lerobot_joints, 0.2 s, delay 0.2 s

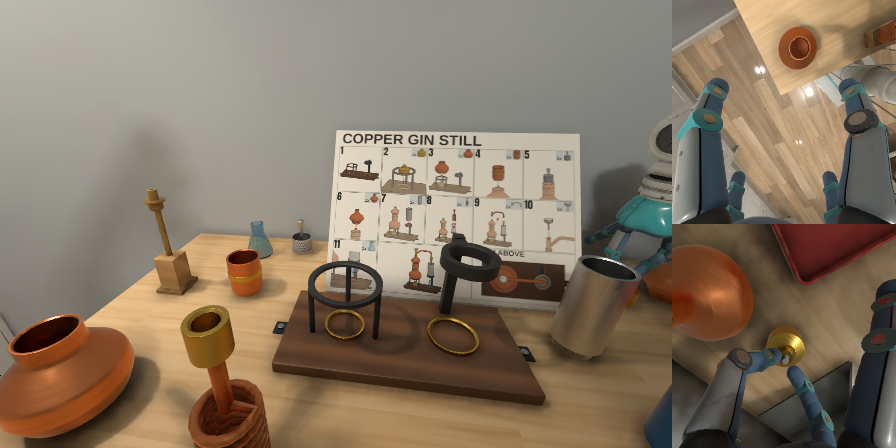R joints 52 77 -72 69 96 -66 -73, 451 -581 59, -1 -1 -100, 26 96 -1, 13, tips 0 -13 123, 96 0 109, 0 13 123, -93 0 111. L joints 87 80 -60 110 -71 102 -37, 405 323 366, 0 0 -100, 0 -100 0, 126, tips 0 73 123, 73 0 123, 0 -73 123, -73 0 123. Torso joints 453. Base. Head -12 24. Camera 167 -19 320, 89 -19 -41, -21 -98 0
{"right_j1.pos": 51.5, "right_j2.pos": 76.8, "right_j3.pos": -72.1, "right_j4.pos": 68.5, "right_j5.pos": 96.0, "right_j6.pos": -66.4, "right_j7.pos": -73.3, "right_grip.pos": 10, "right_thumb_x.pos": 0.0, "right_thumb_y.pos": -13.0, "right_thumb_z.pos": 122.8, "right_index_x.pos": 96.0, "right_index_y.pos": 0.0, "right_index_z.pos": 108.6, "right_middle_x.pos": 0.0, "right_middle_y.pos": 13.4, "right_middle_z.pos": 122.7, "right_ring_x.pos": -93.2, "right_ring_y.pos": 0.0, "right_ring_z.pos": 111.2, "left_j1.pos": 87.2, "left_j2.pos": 79.8, "left_j3.pos": -59.8, "left_j4.pos": 109.9, "left_j5.pos": -70.7, "left_j6.pos": 102.3, "left_j7.pos": -37.3, "left_grip.pos": 100, "left_thumb_x.pos": 0.0, "left_thumb_y.pos": 72.7, "left_thumb_z.pos": 123.1, "left_index_x.pos": 72.8, "left_index_y.pos": 0.0, "left_index_z.pos": 123.1, "left_middle_x.pos": 0.0, "left_middle_y.pos": -72.8, "left_middle_z.pos": 123.1, "left_ring_x.pos": -72.8, "left_ring_y.pos": 0.0, "left_ring_z.pos": 123.1, "t1.pos": 452.9, "forward.pos": 0.0, "left.pos": 0.0, "turn_left.pos": 0.0, "pan.pos": -12.0, "tilt.pos": 24.1}

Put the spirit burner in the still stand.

{"right_j1.pos": 50.8, "right_j2.pos": 75.9, "right_j3.pos": -72.2, "right_j4.pos": 67.7, "right_j5.pos": 95.7, "right_j6.pos": -65.5, "right_j7.pos": -73.5, "right_grip.pos": 11, "right_thumb_x.pos": 0.0, "right_thumb_y.pos": -13.0, "right_thumb_z.pos": 122.7, "right_index_x.pos": 97.0, "right_index_y.pos": 0.0, "right_index_z.pos": 108.1, "right_middle_x.pos": 0.0, "right_middle_y.pos": 14.3, "right_middle_z.pos": 123.0, "right_ring_x.pos": -96.5, "right_ring_y.pos": 0.0, "right_ring_z.pos": 108.0, "left_j1.pos": 87.2, "left_j2.pos": 79.8, "left_j3.pos": -59.8, "left_j4.pos": 109.9, "left_j5.pos": -70.7, "left_j6.pos": 102.3, "left_j7.pos": -37.3, "left_grip.pos": 100, "left_thumb_x.pos": 0.0, "left_thumb_y.pos": 72.7, "left_thumb_z.pos": 123.1, "left_index_x.pos": 72.8, "left_index_y.pos": 0.0, "left_index_z.pos": 123.1, "left_middle_x.pos": 0.0, "left_middle_y.pos": -72.8, "left_middle_z.pos": 123.1, "left_ring_x.pos": -72.8, "left_ring_y.pos": 0.0, "left_ring_z.pos": 123.1, "t1.pos": 452.9, "forward.pos": -0.1, "left.pos": 0.0, "turn_left.pos": 0.0, "pan.pos": -11.9, "tilt.pos": 24.1}
